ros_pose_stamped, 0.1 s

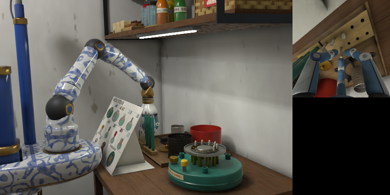R 524 173 82, 0 0 -100, 88 47 0, 19, tips 0 -18 147, 15 9 146, -15 8 147. Base. Camera -107 -1376 500, 37 92 -14, 93 -38 -3
pose: {position: {x: 0.5236, y: 0.1733, z: 0.0825}, orientation: {x: 0.517, y: 0.856, z: 0.001, w: 0.000}}
gripper: {position: 0.0190}
thumb: {thumb_x: 0.0000, thumb_y: -0.0179, thumb_z: 0.1466}
index: {index_x: 0.0148, index_y: 0.0087, index_z: 0.1463}
middle: {middle_x: -0.0154, middle_y: 0.0084, middle_z: 0.1466}
base: {forward: 0.0000, left: 0.0000, turn_left: 0.000}

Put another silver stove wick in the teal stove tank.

pose: {position: {x: 0.5236, y: 0.1734, z: 0.0822}, orientation: {x: 0.517, y: 0.856, z: 0.000, w: 0.000}}
gripper: {position: 0.0106}
thumb: {thumb_x: 0.0000, thumb_y: -0.0129, thumb_z: 0.1466}
index: {index_x: 0.0108, index_y: 0.0067, index_z: 0.1463}
middle: {middle_x: -0.0104, middle_y: 0.0064, middle_z: 0.1466}
